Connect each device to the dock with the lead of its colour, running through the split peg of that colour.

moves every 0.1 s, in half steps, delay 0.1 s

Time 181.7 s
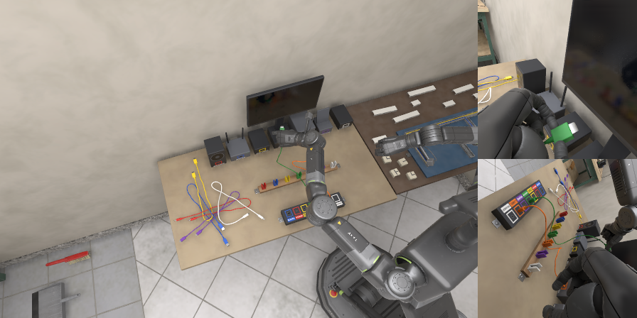C561 R648807425487591540405500470012t515528624i516566626m506543574r490540566l478539559e753776418 L540809454494575566600502506008t518470607i518439609m507455563r490457556l478458551e566774345

L483498479500496500500 B501500491
L480498476500496500500 B501500490
L478498472500496500500 B502499488
L477496468500494500500e481492480 B502499486
L474498467500494500500e478492476 B502500485
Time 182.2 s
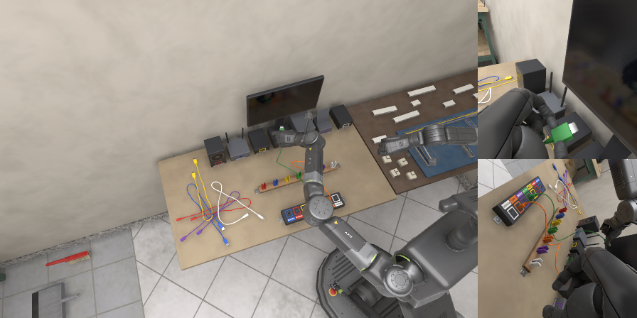C561 R652807426489591540404500473012t515528624i516566626m506543574r490540566l478539559e756776415 L540809454495575566600502505008t518470607i518439609m507455563r490457556l478458551e563774345

L469496464500494500500e476496475 B502500484
L464498459500492500500e475496471 B502500483
L464496459502492500500 B502500481
L464498457500492500500 B503500480
L463500453500492498500t499487493 B503499479
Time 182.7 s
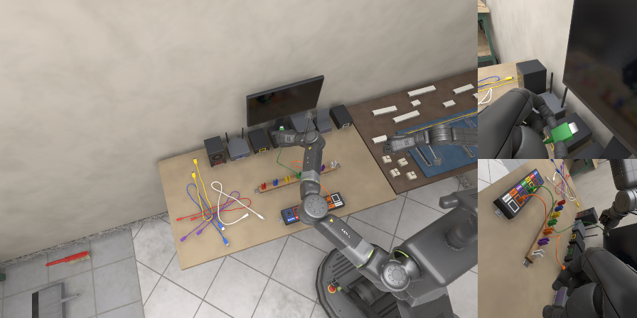C561 R659807428491591541402500479012t515528624i516566626m506543574r490540566l478539559e762775411 L540808454494575566600503506008t518470607i518439609m507455563r490457556l478458551e557773345

L461500451500492500500 B503499478
L458498450500492500500 B503499477
L456496448500490500500 B503500476
L456498448500490500500e474492465 B503500476
L455498446500490500500 B503499476
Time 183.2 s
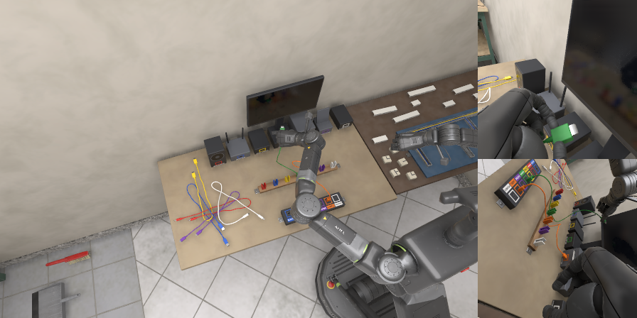C561 R668807430494591542401500488012t515528624i516566626m506543574r490540566l478539559e770775404 L540808455495575566600502505008t517470607i518438609m507455563r490457556l478458551e551773347

L455498446500490500500 B503499476
L456498448500490500500 B503499476
L456496448500490500500 B503500475
L453496445500490500500 B503500475
L455498446500490500500e474496457 B503500475
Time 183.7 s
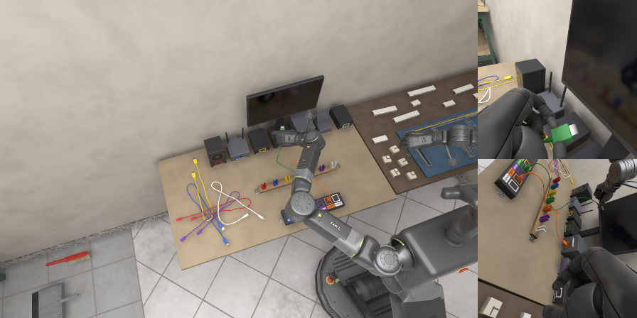C561 R679807431498591542400500497012t515528624i516566626m506543574r490540566l478539559e778775396 L540809455494575566600502506008t517469607i518438609m507455563r490457556l478458551e546773348

L455498446500490500500e477492460 B503499476
L458498450500490500500 B503499476
L459498452500492500500 B503499477
L461498453500492500500 B503500478
L461498453500492500500 B503500479
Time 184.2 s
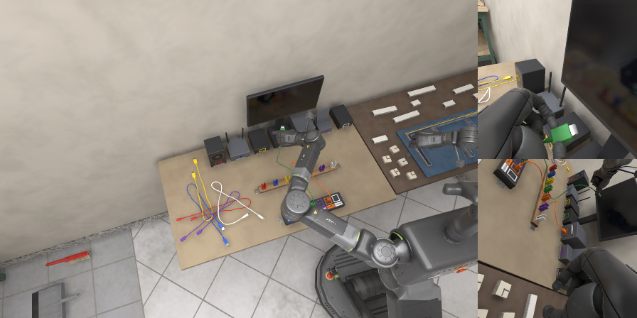C561 R689807431502591542400500506012t515528624i516566626m506543574r490540566l478539559e784775388 L541808455495575566600502505008t517469607i518438609m507455563r490457556l478458551e542772350

L461498455500492500500t502488493i503515491 B503500479
L464498457498492500500 B502499480
L469498460498492500500 B502499481
L471496463500492500500 B502499483
L472496467500494500500 B502500485
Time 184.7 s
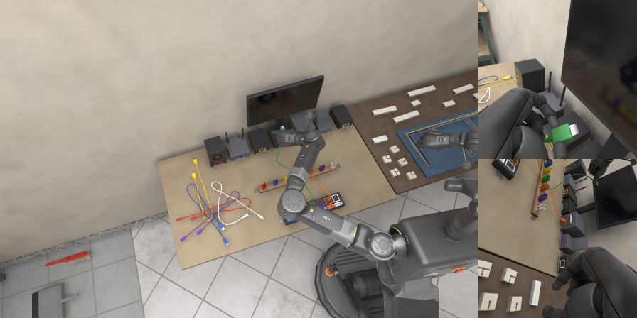C561 R697807431505591542401500513012t515528624i516566626m506543574r490540566l478539559e790775380 L541809455495575566600503505008t517470607i519439609m507455563r490457556l478458551e540774351

L473498469500494500500 B502500486
L478498472 B502500487
L480498476500496500500 B502500489
L485498479500496500500e492496481 B501500491
L488498482500496500500e495492487 B501500492
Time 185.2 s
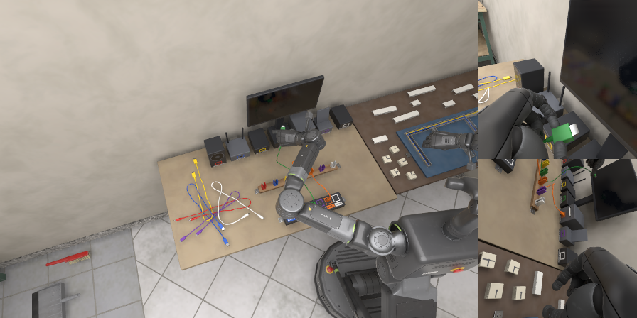C561 R703807430507591541402500518012t515528624i516566626m506543574r490540566l478539559e793775375 L541809455495575566600503505008t517470607i520439609m507455563r490457556l478458551e538775352

L491496486e495498489 B501500494
L492494490 B501500495
L494500493500498500500
hold
hold
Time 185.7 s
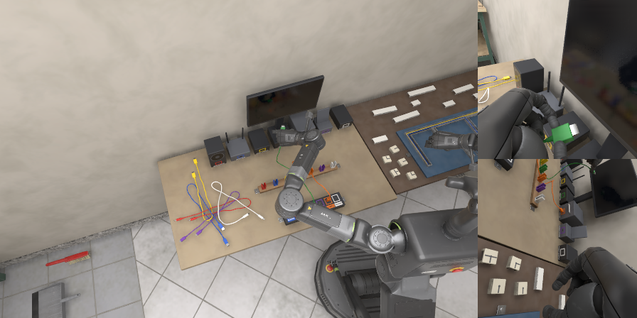C561 R706807430508591541402500520012t515528624i516566626m506543574r490540566l478539559e794775373 L541809455495575566600502505008t517470607i520439609m507455563r490457556l478458551e538774353

L513522493494496501500
L524550489488490501500t502488494
L537578484482486502500
L545596482478484503500e526516552
R502498500500496502500 L543606480474482502500
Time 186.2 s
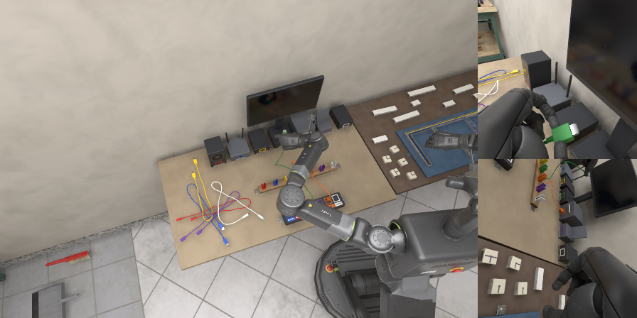C561 R706807430508591541402500520012t515528624i516566626m506543574r490540566l478539559e794775373 L545819453490580559599504511008t518470607i520439609m507455563r490457556l478458551e540776358

R502498498499492504500 L539610481469480501500
R503498497498488509500 L527610484465482499500
R504498499498484511500 L520606487465484499500e546536560
R504498499498484511500 L512588489469486499500e541530548
R502498498498488509500 L507564492477490497500e535526537
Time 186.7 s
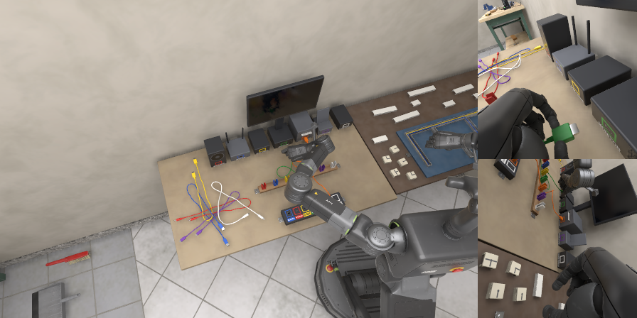C561 R706807430500591541401495512012t515528624i516566626m506543574r490540566l478539559e795777371 L553849448482593532596510525008t518470607i520439609m507455563r490457556l478458551e550785373

R500496498499494504500 L501530496487494499500
R499498496498498502500 L499508496496498499500
hold
hold
L500498500
